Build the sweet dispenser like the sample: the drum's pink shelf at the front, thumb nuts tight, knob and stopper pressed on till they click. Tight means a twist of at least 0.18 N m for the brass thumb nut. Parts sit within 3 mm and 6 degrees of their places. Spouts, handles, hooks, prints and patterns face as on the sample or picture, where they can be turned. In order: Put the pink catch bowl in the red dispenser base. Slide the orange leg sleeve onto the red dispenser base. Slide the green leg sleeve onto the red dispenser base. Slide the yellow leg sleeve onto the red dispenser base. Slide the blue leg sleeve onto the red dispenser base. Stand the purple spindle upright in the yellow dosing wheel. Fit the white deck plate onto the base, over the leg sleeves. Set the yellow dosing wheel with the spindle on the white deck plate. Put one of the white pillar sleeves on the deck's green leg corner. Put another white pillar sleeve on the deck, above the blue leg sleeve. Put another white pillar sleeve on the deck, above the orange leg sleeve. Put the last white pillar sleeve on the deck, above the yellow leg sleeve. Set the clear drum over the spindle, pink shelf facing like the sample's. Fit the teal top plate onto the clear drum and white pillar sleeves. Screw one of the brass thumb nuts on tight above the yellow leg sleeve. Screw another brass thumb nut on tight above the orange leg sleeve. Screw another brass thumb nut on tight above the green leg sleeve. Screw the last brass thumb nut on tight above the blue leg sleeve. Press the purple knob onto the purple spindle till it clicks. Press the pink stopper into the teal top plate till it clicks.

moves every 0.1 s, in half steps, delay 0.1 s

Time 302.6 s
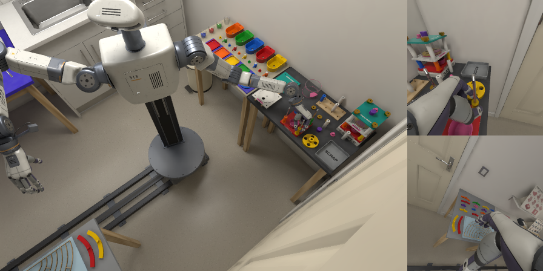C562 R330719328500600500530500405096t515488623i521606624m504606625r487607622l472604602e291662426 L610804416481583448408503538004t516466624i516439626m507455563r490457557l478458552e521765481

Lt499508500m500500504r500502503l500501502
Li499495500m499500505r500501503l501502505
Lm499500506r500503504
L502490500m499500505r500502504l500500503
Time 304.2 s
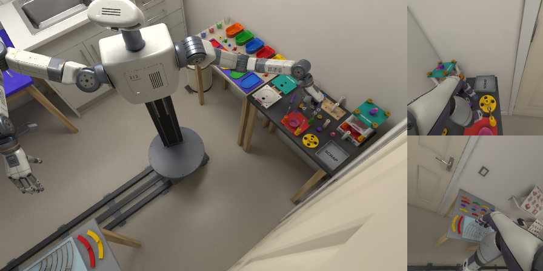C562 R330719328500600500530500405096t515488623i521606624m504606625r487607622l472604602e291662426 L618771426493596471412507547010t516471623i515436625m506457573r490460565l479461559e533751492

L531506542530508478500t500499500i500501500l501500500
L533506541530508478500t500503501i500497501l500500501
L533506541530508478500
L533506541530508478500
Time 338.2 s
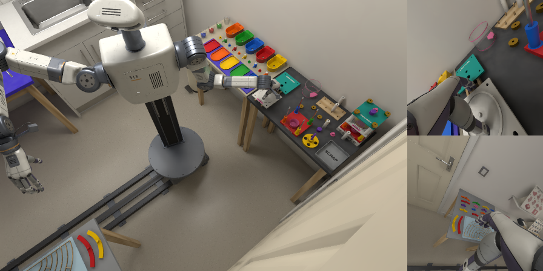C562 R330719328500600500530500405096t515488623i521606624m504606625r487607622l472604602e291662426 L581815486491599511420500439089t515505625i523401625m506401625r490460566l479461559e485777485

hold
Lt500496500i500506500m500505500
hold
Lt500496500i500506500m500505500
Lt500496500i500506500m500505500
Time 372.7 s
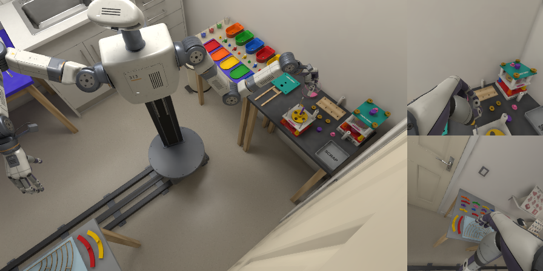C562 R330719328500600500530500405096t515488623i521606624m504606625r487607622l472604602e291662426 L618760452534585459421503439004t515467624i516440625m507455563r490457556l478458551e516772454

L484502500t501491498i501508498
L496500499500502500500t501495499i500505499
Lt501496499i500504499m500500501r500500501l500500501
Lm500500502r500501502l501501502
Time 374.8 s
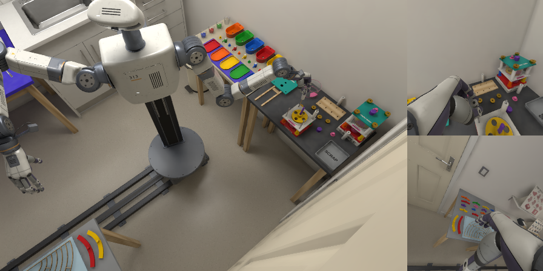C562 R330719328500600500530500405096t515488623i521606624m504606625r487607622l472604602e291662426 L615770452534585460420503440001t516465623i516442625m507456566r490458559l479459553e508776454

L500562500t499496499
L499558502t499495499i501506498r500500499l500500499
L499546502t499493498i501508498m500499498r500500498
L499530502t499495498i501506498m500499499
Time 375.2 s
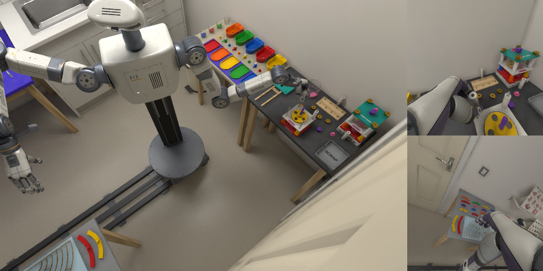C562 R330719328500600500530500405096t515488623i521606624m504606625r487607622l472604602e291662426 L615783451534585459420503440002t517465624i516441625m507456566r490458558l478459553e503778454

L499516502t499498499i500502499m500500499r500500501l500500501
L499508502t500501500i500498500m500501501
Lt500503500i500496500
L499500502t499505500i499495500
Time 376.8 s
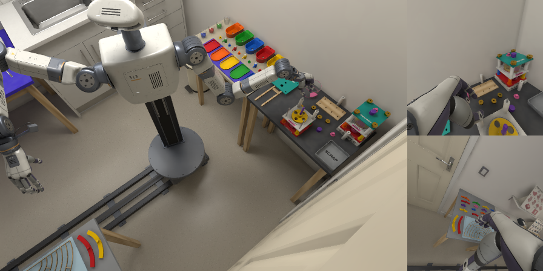C562 R330719328500600500530500405096t515488623i521606624m504606625r487607622l472604602e291662426 L619768452530590468414511450016t515475624i515431625m506457574r490459566l479461559e515773460

L540490504528524495500
L538492503528524495500
L538492505528522495500
L538490505529522493500
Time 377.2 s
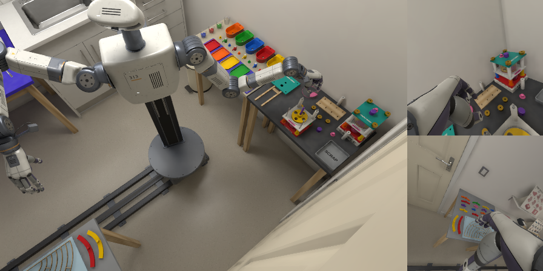C562 R330719328500600500530500405096t515488623i521606624m504606625r487607622l472604602e291662426 L627767454528594482407522470016t515475624i515431625m506456574r490459566l479461559e522768468

L538490505529522493500
L538492503528522495500
L538492505528522495500
L536492505528524495500
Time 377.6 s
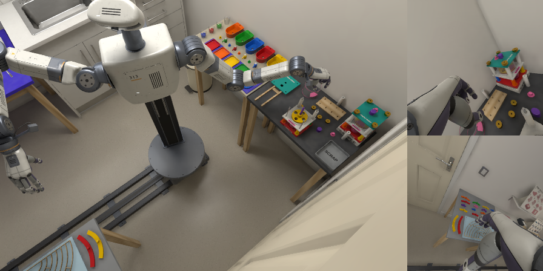C562 R330719328500600500530500405096t515488623i521606624m504606625r487607622l472604602e291662426 L636765455530595498405530491016t515475624i515431625m506456574r490459566l479461559e528763474

L536492505528522495500
L536492503527522493500
L536492505527522493500
L538492505528524495500
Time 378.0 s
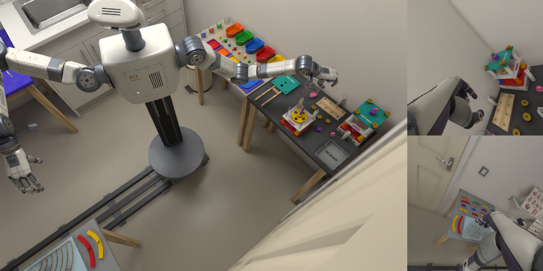C562 R330719328500600500530500405096t515488623i521606624m504606625r487607622l472604602e291662426 L645763457536592514407533517016t515475624i515431625m506456574r490459566l479461559e533756480

L538492505528522495500
L536492505528522495500
L534494506528522495500
L536492505527524493500
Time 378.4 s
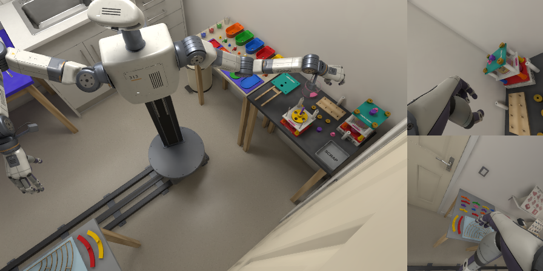C562 R330719328500600500530500405096t515488623i521606624m504606625r487607622l472604602e291662426 L653761459541587525412531537016t515475624i515431625m506456574r490459566l479461559e539748484

L536494505527522493500
L536494505528522495500
L536494505528522495500
L536494505528524495500
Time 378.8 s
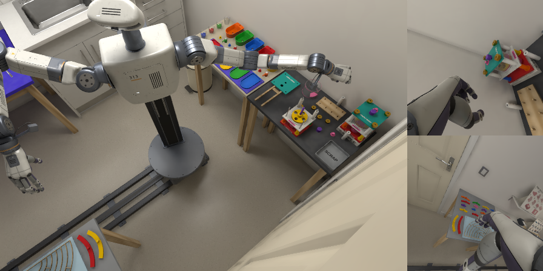C562 R330719328500600500530500405096t515488623i521606624m504606625r487607622l472604602e291662426 L661760460550579535421524557016t515475624i515431625m506456574r490459566l479461559e544740486

L536494505528524495500
L536494505528522495500
L534494506528522495500
L530494505524520496500
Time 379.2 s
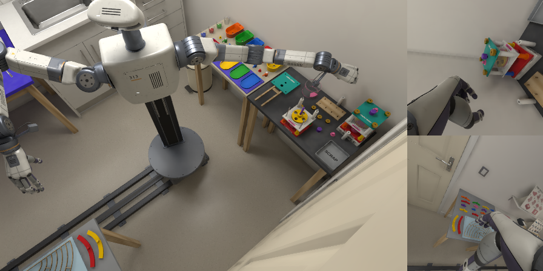C562 R330719328500600500530500405096t515488623i521606624m504606625r487607622l472604602e291662426 L670758462561567542435511575016t515475624i515431625m506456574r490459566l479461559e549730486

L524496504517516496500
L519496503514512497500
L513498503510508498500
L509496502506504499500
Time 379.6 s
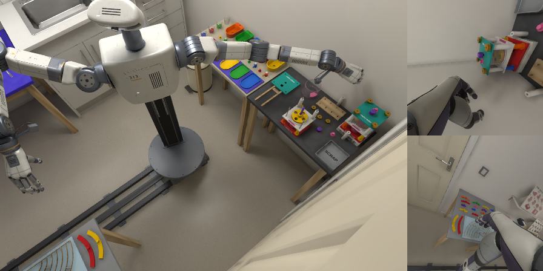C562 R330719328500600500530500405096t515488623i521606624m504606625r487607622l472604602e291662426 L675757462566561544442504581016t515475624i515431625m506456574r490459566l479461559e552725484

hold
L500498500502502500500
hold
hold
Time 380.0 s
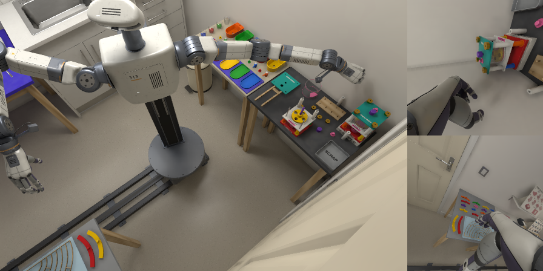C562 R330719328500600500530500405096t515488623i521606624m504606625r487607622l472604602e291662426 L675756463567560544444503583016t515475624i515431625m506456574r490459566l479461559e552724484

hold
R500506500e500504500 L500506500e502500501
R500516500e500516500 L500516500e502510501
R500528500e500528500 L500528500e502526501
R500538500e502536500 L500540500e502536500
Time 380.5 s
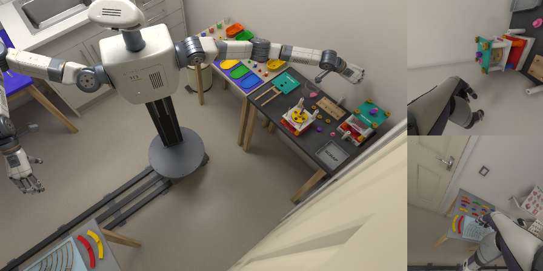C562 R330721328500600500530500405096t515488623i521606624m504606625r487607622l472604602e291665426 L675759463567560544444503583016t515475624i515431625m506456574r490459566l479461559e552727484

R500548500e500540500 L502548500e501542498
R500550500e500542498 L502550500e501544496
R500544500e500542498 L500544500e500542498
R500538500e500538500 L498540500e500540500
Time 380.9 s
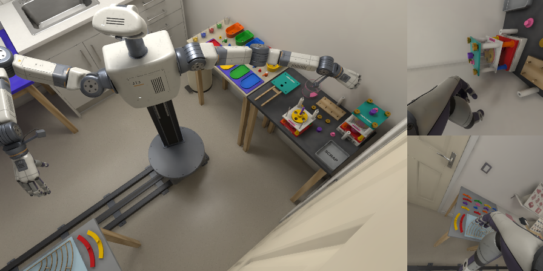C562 R330732328500600500530500405096t515488623i521606624m504606625r487607622l472604602e291674426 L676769463567560544444503583016t515475624i515431625m506456574r490459566l479461559e552736483

R500536500e500536500 L498536500e500536500
R500532500e500534500 L500532500e500532500
R500532500e502534500 L502532500e502532500
R500536500e502536500 L500536500e500536500
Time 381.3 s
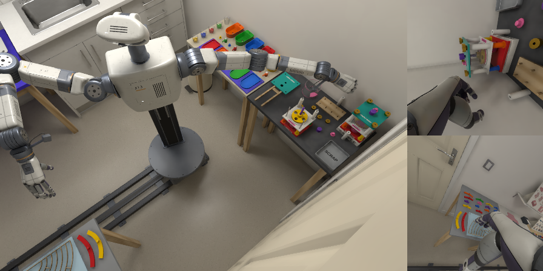C562 R330739328500600500530500405096t515488623i521606624m504606625r487607622l472604602e291682426 L675777463567560544444503583016t515475624i515431625m506456574r490459566l479461559e552744484

R500538500e500538500 L500538502e500538500
R500536500e500538500 L500536500e500538500
R500536500e500538500 L500536500e500538500
R500538500e500538500 L500538500e500538500
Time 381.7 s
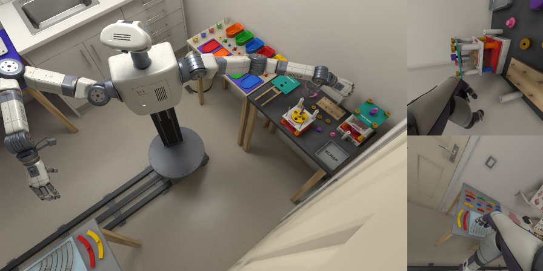C562 R330747328500600500530500405096t515488623i521606624m504606625r487607622l472604602e291690426 L676785463567560544444503583016t515475624i515431625m506456574r490459566l479461559e552752484

R500538500e500538500 L500538500e500538500
R500538500e500538500 L500538500e500538500
R500536500e500538500 L500536500e500538500
R500536500e500538500 L500536500e500536500
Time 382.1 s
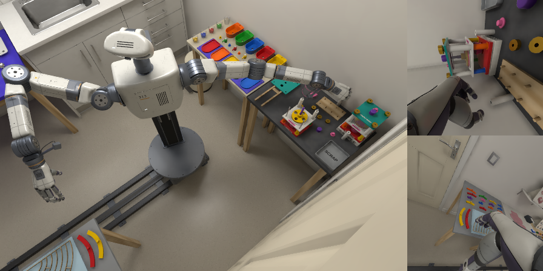C562 R330756328500600500530500405096t515488623i521606624m504606625r487607622l472604602e291699426 L676793463567560544444503583016t515475624i515431625m506456574r490459566l479461559e552760484

R500534500e500538500 L500534500e500536502
R500528500e502538501 L500526500e500534502
R500516500e502526501 L500514500e500522502
hold
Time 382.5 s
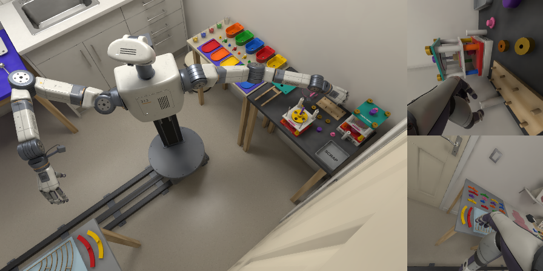C562 R330762328500600500530500405096t515488623i521606624m504606625r487607622l472604602e291706426 L676800463567560544444503583016t515475624i515431625m506456574r490459566l479461559e552767484

hold
hold
hold
hold
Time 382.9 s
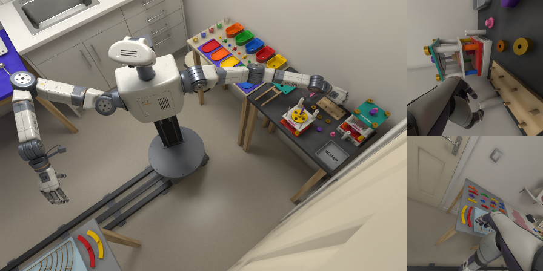C562 R330762328500600500530500405096t515488623i521606624m504606625r487607622l472604602e291706426 L676800463567560544444503583016t515475624i515431625m506456574r490459566l479461559e552767484

L504510501
L509516502499500502500
L514516505
L515512509
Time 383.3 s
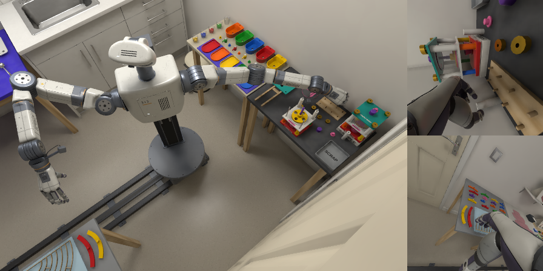C562 R330762328500600500530500405096t515488623i521606624m504606625r487607622l472604602e291706426 L677803463566561543444503583016t515475624i515431625m506456574r490459566l479461559e554766481

L513510509
L508506506t499497500i500505500
L505504503
L502504501t500497500i500505500
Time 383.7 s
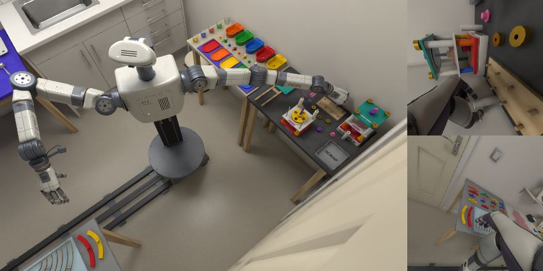C562 R330762328500600500530500405096t515488623i521606624m504606625r487607622l472604602e291706426 L679804465567561543444503583011t515472624i515435625m506456574r490459566l479461559e555765477

Lt500497500i500505500
Li500505500
Lt500497500i501505500
L500500500t500497500i501505500
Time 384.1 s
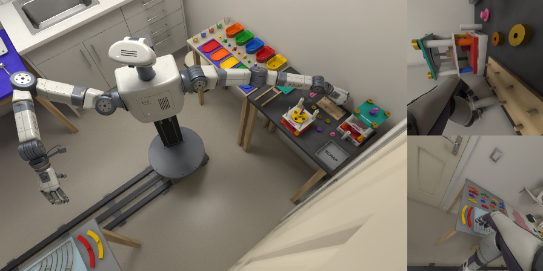C562 R330762328500600500530500405096t515488623i521606624m504606625r487607622l472604602e291706426 L679804465567561543444503583007t515470624i515440626m506456574r490459566l479461559e555765477

Lt500501500i500501499
Lt501496499i501505498m500500499r500500499
Lt501491498i501509497m500500497r500500497l500500498
Lt501488497i501510497
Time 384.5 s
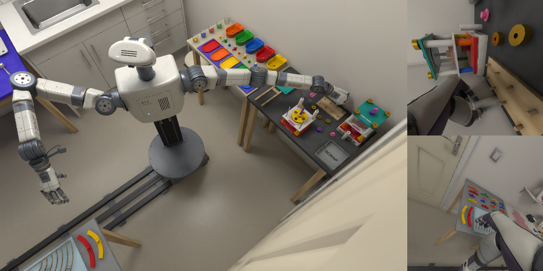C562 R330762328500600500530500405096t515488623i521606624m504606625r487607622l472604602e291706426 L679804465567561543444503583006t515470624i516442625m506456573r490459565l479461559e555765477

Lm500500497r500500497l501500497
Lt501489497i502511497m500500497r500500497
Lm500500497l501499498
Lm500500497r500500497l500500498
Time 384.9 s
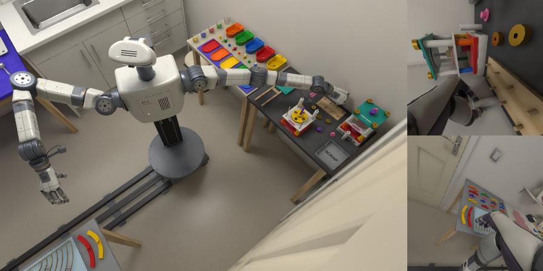C562 R330762328500600500530500405096t515488623i521606624m504606625r487607622l472604602e291706426 L679804465567561543444503583005t515469624i516442626m506456569r490460561l479461556e555765477

L498494499m500500497l500500498
L495488495m500500497r500500497l500500498
L492480494
L492476494m500500497r499499498l500499498
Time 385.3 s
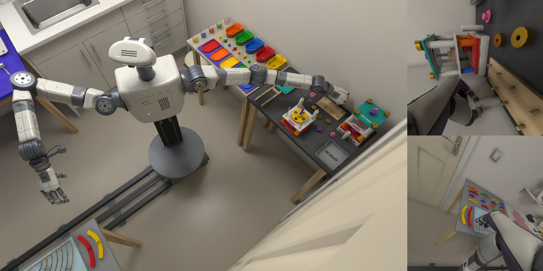C562 R330762328500600500530500405096t515488623i521606624m504606625r487607622l472604602e291706426 L678801464567561543444503583005t515469624i516442626m506456566r491460558l479460553e554765480

L495484497
hold
Lm500499498r500499499l500499499
hold
L500500500
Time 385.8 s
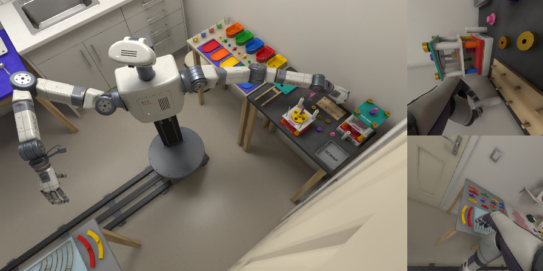C562 R330762328500600500530500405096t515488623i521606624m504606625r487607622l472604602e291706426 L678800463567561543444503583005t515469624i516442626m507455563r490458557l478459551e554764481

R500494500 L500494500r500499499
R500482500e500482500 L500482500e500480502
R500470500e500466500 L500470500e500466502
R500460500e500458500 L500460500e500458502
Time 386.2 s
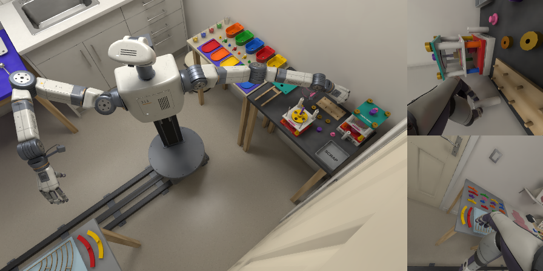C562 R330757328500600500530500405096t515488623i521606624m504606625r487607622l472604602e291702426 L678795463567561543444503583005t515469624i516442626m507455562r490458556l478459551e554760482

R500454500e500462500 L498454500e499460504
R500452500e500462500 L500450500e499458502
R500456500e500460500 L500454500e500458502
R500462500e500460500 L500462500e500460500
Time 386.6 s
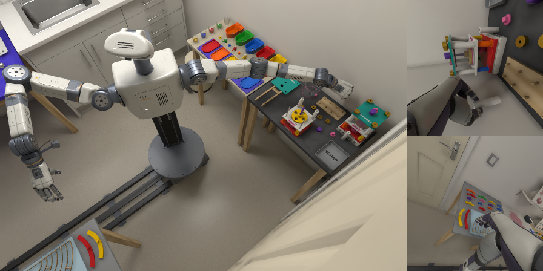C562 R330748328500600500530500405096t515488623i521606624m504606625r487607622l472604602e291694426 L678786464567561543444503583005t515469624i516442626m507455562r490458556l478459551e554751482

R500462500e500460500 L500462500e500462500
R500462500e500462500 L500464500e500462500
R500464500e500462500 L500464500e500462500
R500464500e500464500 L500462500e500464500
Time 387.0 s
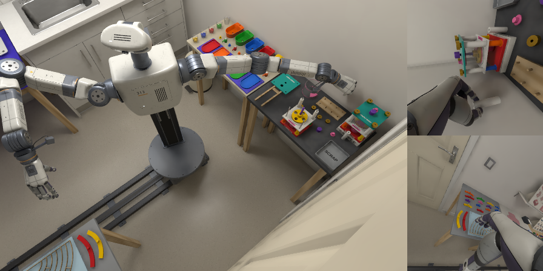C562 R330740328500600500530500405096t515488623i521606624m504606625r487607622l472604602e291685426 L678778464567561543444503583005t515469624i516442626m507455562r490458556l478459551e554743482

R500462500e500464500 L500462500e500464500
R500464500e500464500 L500464500e500464500
R500466500e500464500 L500468500e500464500
R500466500e500464500 L500466500e500464500
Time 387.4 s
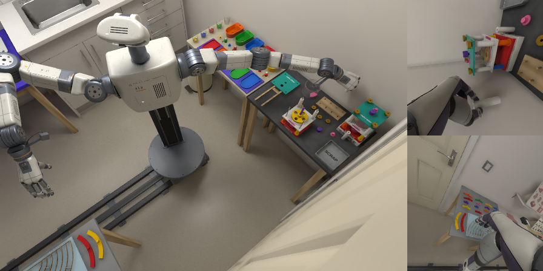C562 R330731328500600500530500405096t515488623i521606624m504606625r487607622l472604602e291677426 L678769463567561543444503583005t515469624i516442626m507455562r490458556l478459551e554735482

R500464500e500464500 L500464500e500464500
R500464500e500464500 L500464500e500464500
R500466500e500464500 L500466500t502489497r500499500e500466500
R500466500e500464500 L500464500e500466500
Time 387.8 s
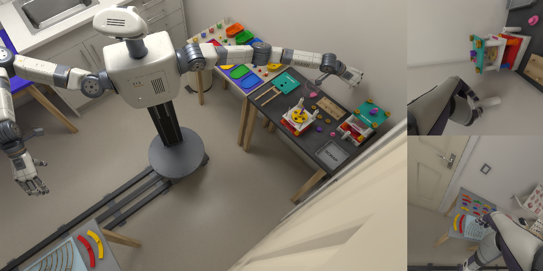C562 R330724328500600500530500405096t515488623i521606624m504606625r487607622l472604602e291670426 L678761464567561543444503583005t515469624i516442626m507455562r490457556l478459551e554727482

R500466500e498464499 L500466500e500466500
R500472500e498464499 L500474500e500466498
R500484500e500472498 L500482500e500476498
Re500488498 Le500490498
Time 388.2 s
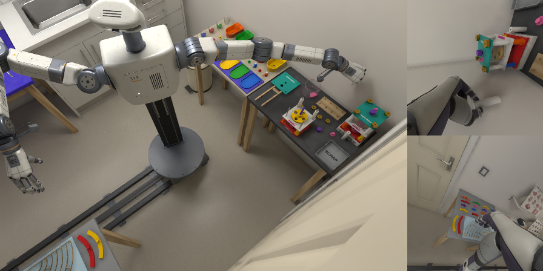C562 R330719328500600500530500405096t515488623i521606624m504606625r487607622l472604602e291662426 L678756464567561543444503583005t516469624i516442626m507455562r490457556l478459551e554720482

L500500500
hold
hold
hold
L482500492
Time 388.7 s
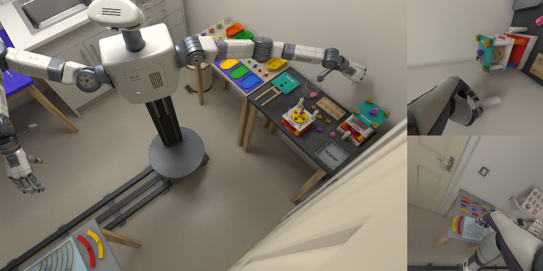C562 R330719328500600500530500405096t515488623i521606624m504606625r487607622l472604602e291662426 L677756463567561543444503583005t516469624i516442626m507455562r490457556l478459551e554720482

L459504484500498500500
L434506477500496500500
L417502471500496500500
L406502470502494500500
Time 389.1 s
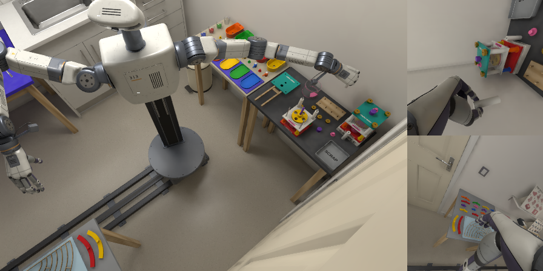C562 R330719328500600500530500405096t515488623i521606624m504606625r487607622l472604602e291662426 L665757459566561545442503582005t516469624i516442626m507455562r490457556l478459551e546730492

L399506466502494500500
L396506464500494500500
L396506464500494500500
L396508462500494500500
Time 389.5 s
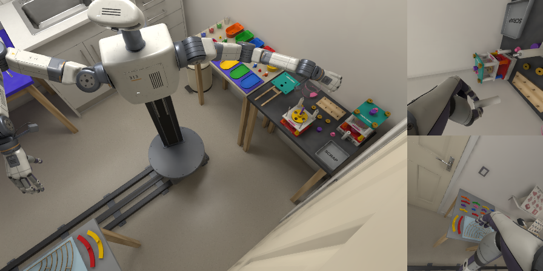C562 R330719328500600500530500405096t515488623i521606624m504606625r487607622l472604602e291662426 L640758451564559548438503578005t516469624i516442626m507455562r490457556l478459551e535743499

L393510461
L395510460500496502500
L397510460500494502500
L397510460500494502500
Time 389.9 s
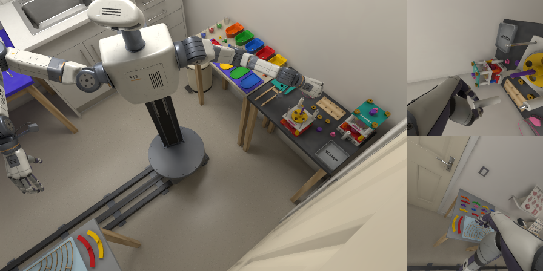C562 R330719328500600500530500405096t515488623i521606624m504606625r487607622l472604602e291662426 L617759444562559551435504576005t516469624i516442626m507455562r490457556l478459551e525752500

L400510461500496502500e471524499
L406508464500496502500e477520498
L418508469
L442508475500498502500
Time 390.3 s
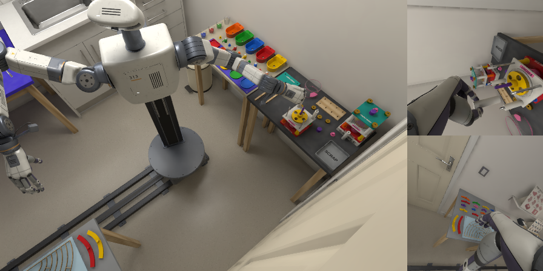C562 R330719328500600500530500405096t515488623i521606624m504606625r487607622l472604602e291662426 L599760438561559552433504574005t516469624i516442626m507455562r490457556l478459551e519757500

L463506483
L483502490
hold
L500502500
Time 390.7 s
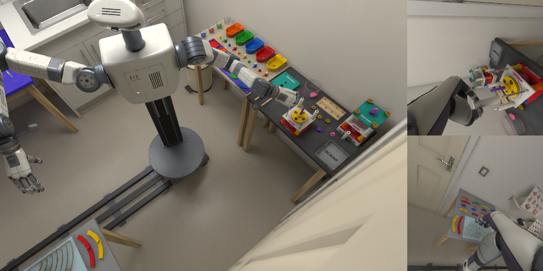C562 R330719328500600500530500405096t515488623i521606624m504606625r487607622l472604602e291662426 L594761436561560553433503574005t516469624i516442626m507455562r490457556l478459551e518758499

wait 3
L500502498
L501504498498500500500
L501508498496500501500
L500510500
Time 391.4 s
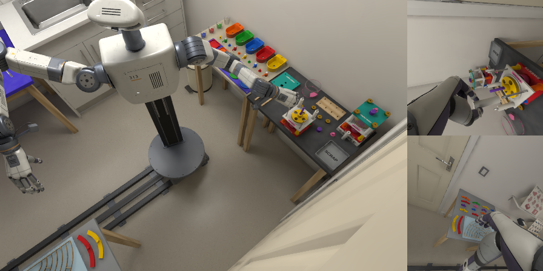C562 R330719328500600500530500405096t515488623i521606624m504606625r487607622l472604602e291662426 L595762435560561552433504574005t516469624i516442626m507455562r490457556l478459551e518759499

L500510500
L500512500
L500512498
L500512500
